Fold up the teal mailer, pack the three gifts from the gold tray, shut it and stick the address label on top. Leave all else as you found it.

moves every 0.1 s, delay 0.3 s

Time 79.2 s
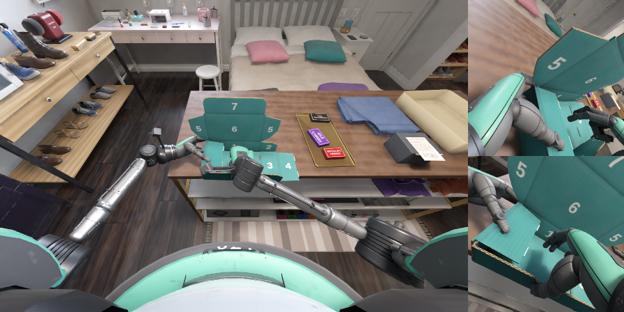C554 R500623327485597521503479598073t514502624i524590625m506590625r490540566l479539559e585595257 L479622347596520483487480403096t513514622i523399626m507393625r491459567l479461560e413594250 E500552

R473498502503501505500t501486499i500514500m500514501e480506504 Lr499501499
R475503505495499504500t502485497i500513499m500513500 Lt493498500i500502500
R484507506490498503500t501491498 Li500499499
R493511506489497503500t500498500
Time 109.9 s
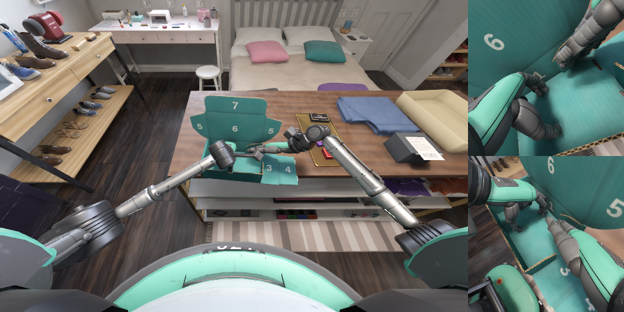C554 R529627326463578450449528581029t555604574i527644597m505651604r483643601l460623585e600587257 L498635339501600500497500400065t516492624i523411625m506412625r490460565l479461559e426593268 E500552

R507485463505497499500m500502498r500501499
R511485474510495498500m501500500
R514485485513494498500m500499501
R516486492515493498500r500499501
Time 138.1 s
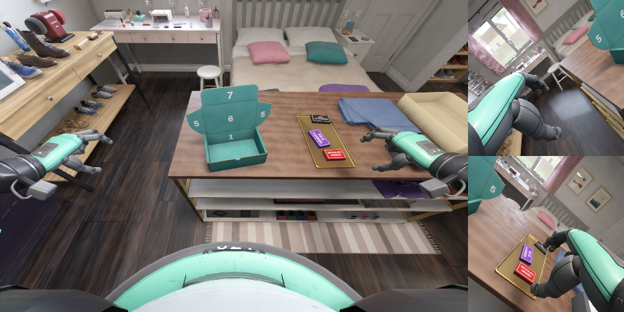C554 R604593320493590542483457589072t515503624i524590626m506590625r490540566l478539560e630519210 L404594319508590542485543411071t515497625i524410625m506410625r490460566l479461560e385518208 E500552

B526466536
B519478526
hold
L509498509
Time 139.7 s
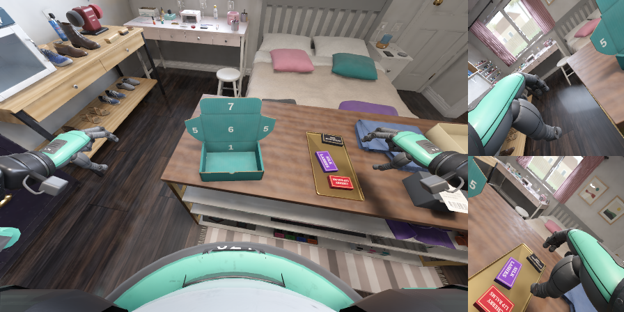C554 R609594322493591542483458589072t515503624i524590626m506590625r490540566l478539560e632524211 L409594321508590543485543411071t515497625i524410625m506410625r490460566l479461560e385516215 E500552

R503512510497483496500
R501512510496483496500
R500511510496483496500
R500511511496483496500
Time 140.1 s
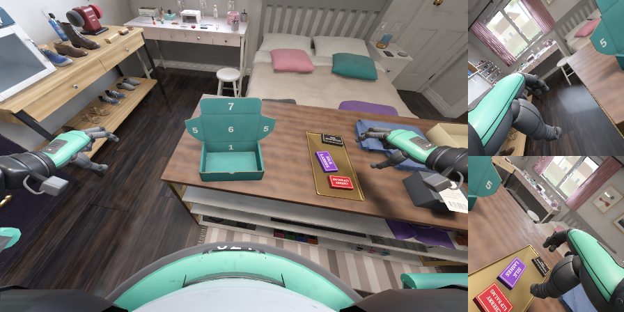C554 R608596325490592537467462586073t515503624i524591626m506591625r490540566l478539560e633530213 L409594321508590543485543411071t515497625i524410625m506410625r490460566l479461560e385515214 E500552

R501512511496483495500
R500512511496483495500
R500511511496483496500
R500511511496483496500
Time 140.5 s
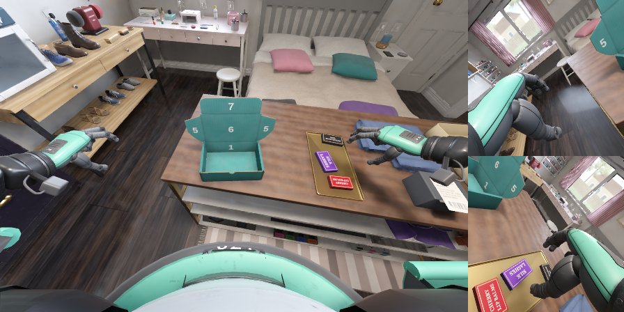C554 R606600329487595528440470574074t515503624i524591626m506591625r490540566l478539560e636534226 L409594321508590543485543411071t515497625i524410625m506410625r490460566l479461560e385515214 E500552

R499511512496483496500
R499511512496483496500
R499511512496483495500
R499511512496483495500
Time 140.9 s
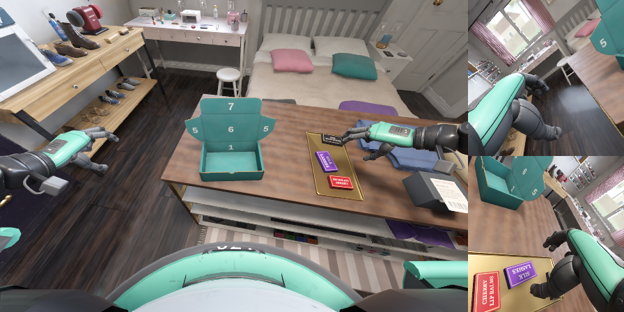C554 R605604333487597520421478557074t515503624i524591626m506591625r490540566l478539560e637535239 L409594321508590543485543411071t515497625i524410625m506410625r490460566l479461560e385515214 E500552

R499511512496483496500
R500510512496483496500
R500511512496483495500
R499511512496483495500
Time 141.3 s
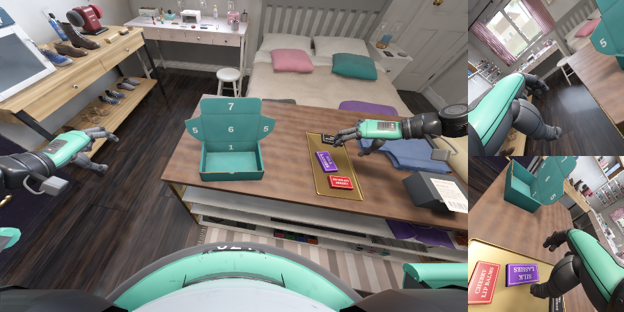C554 R604607337490599513409485539074t515503624i524591626m506591625r490540566l478539560e635536250 L409594321508590543485543411071t515497625i524410625m506410625r490460566l479461560e385515214 E500552

R499511512496483495500
R499511512496484495500
R500513511497485496500
R501523509498489497500
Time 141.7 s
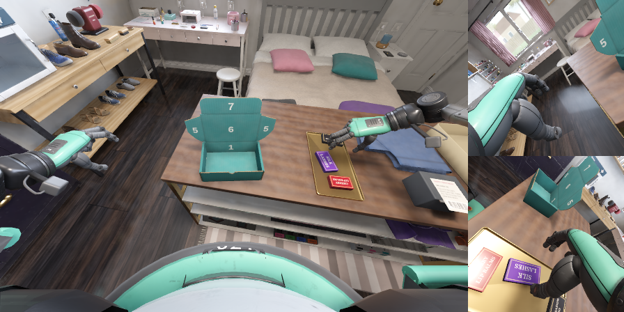C554 R603610340494600505401493514074t515503624i524591626m506591625r490540566l478539560e631538264 L409594321508590543485543411071t515497625i524410625m506410625r490460566l479461560e385515214 E500552

R501530508498494498500e494501509
R502522506
R503510505
hold
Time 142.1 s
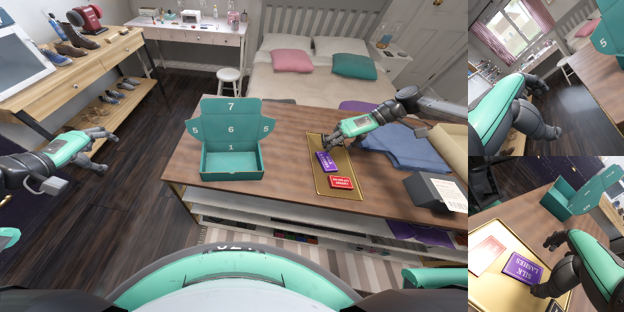C554 R602616343499600500400499493074t515503624i524591626m506591625r490540566l478539560e625541275 L409594321508590543485543411071t515497625i524410625m506410625r490460566l479461560e385515214 E500552

hold
hold
hold
R503504504
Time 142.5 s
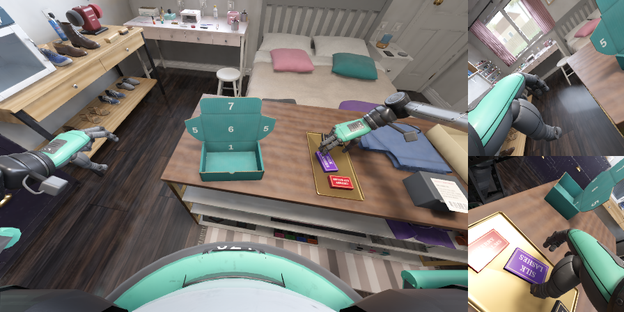C554 R602621344500600500400500491074t515503624i524591626m506591625r490540566l478539560e623542278 L409594321508590543485543411071t515497625i524410625m506410625r490460566l479461560e385515214 E500552

R504505505
R504504505500500500500
hold
R503503504
hold
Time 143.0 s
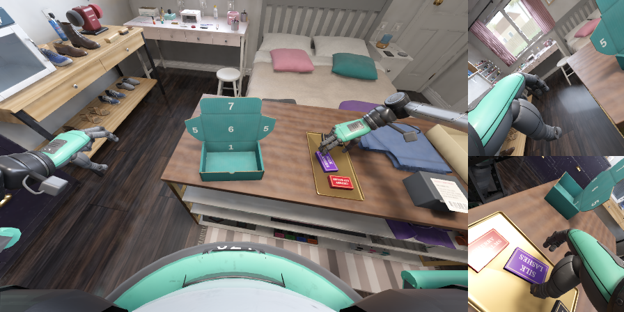C554 R602621344500600500400500491074t515503624i524591626m506591625r490540566l478539560e622542279 L409594321508590543485543411071t515497625i524410625m506410625r490460566l479461560e385515214 E500552

R503505504
R503514504
R503524504
R504527504
R504525505
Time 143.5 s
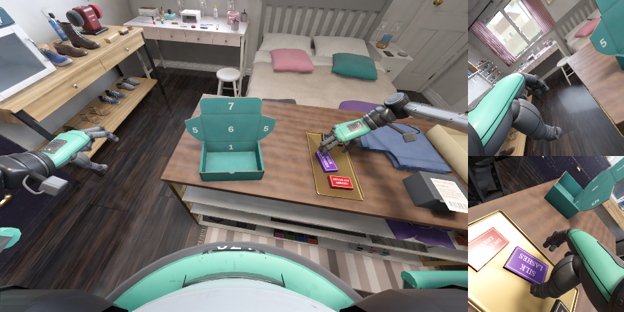C554 R602622345500600500400500491074t515503624i524591626m506591625r490540566l478539560e622543279 L409594321508590543485543411071t515497625i524410625m506410625r490460566l479461560e385515214 E500552

R503522505
R503520504
R504514504
hold
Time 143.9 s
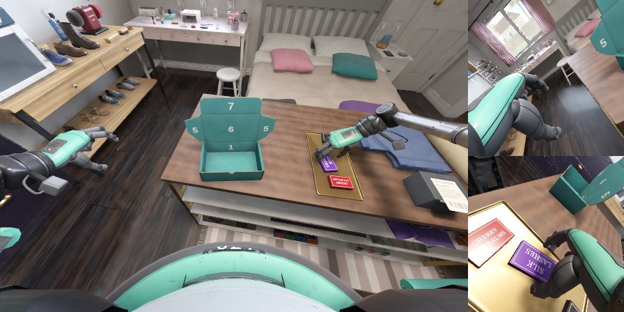C554 R602632345500600500400500491074t515503624i524591626m506591625r490540566l478539560e619548281 L409594321508590543485543411071t515497625i524410625m506410625r490460566l479461560e385515214 E500552

hold
Rt500504500i500499500m500498500
Rt500509500i500493500m500492500
Rt500514500i500489500m500488500
Rt500513500i500489500m500488500
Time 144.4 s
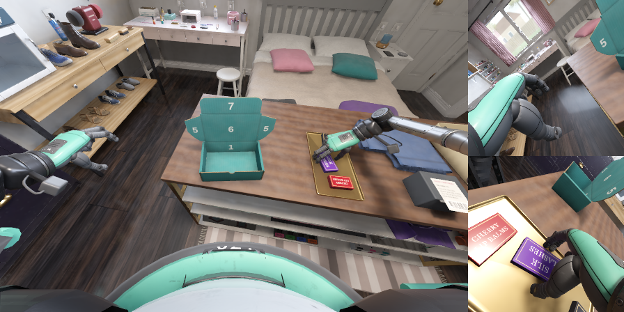C554 R602635345500600500400500491074t515503624i524591626m506591625r490540566l478539560e617550282 L409594321508590543485543411071t515497625i524410625m506410625r490460566l479461560e385515214 E500552

Rt500510500i500489500m500489500
Rt500502500i500500499m500499500
Rt501508499i499499499m500498499r500500497l501500498
Rt501515498i499497499m500496498
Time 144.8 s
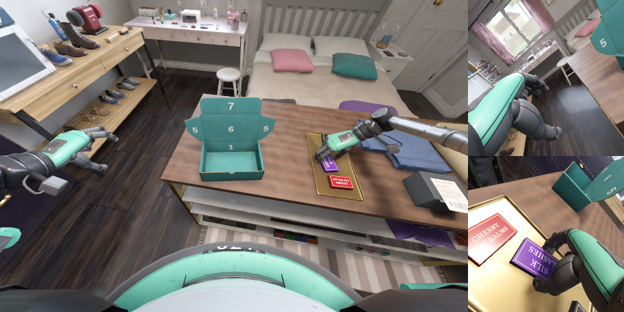C554 R602635345500600500400500491052t515514624i524581626m506580626r490540566l478539560e617550282 L409594321508590543485543411071t515497625i524410625m506410625r490460566l479461560e385515214 E500552

Rt501514498i499495500l501500497
Rt500514498i500491499m500491498r500500497l501500497
hold
Rr500500497l500500498
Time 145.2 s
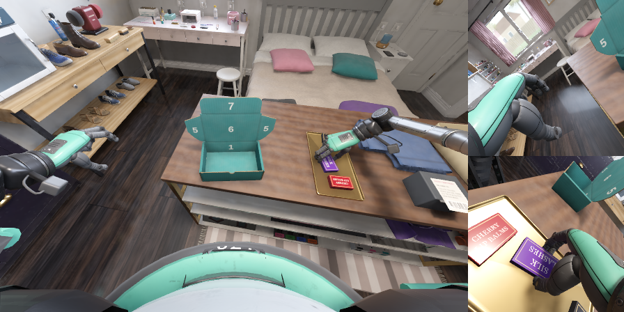C554 R602635345500600500400500491051t515516624i523581625m507581625r490540564l479539558e617550282 L409594321508590543485543411071t515497625i524410625m506410625r490460566l479461560e385515214 E500552

Rt501514498i499493500r500500497l500500498
hold
Rm499492499r500501497l500501498
hold
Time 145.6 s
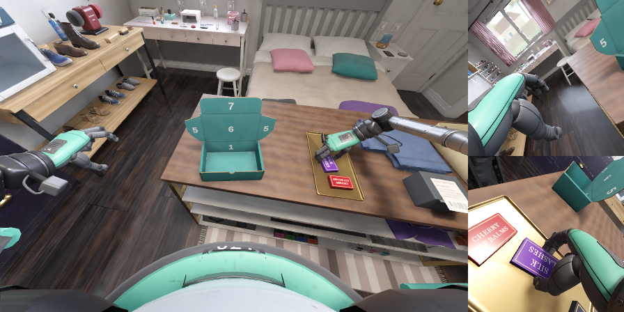C554 R602635345500600500400500491050t515515624i524580625m507580625r491540560l479539555e617550282 L409594321508590543485543411071t515497625i524410625m506410625r490460566l479461560e385515214 E500552

hold
Rr499501498l500501498
hold
R503503504
Rr500502499l500501499
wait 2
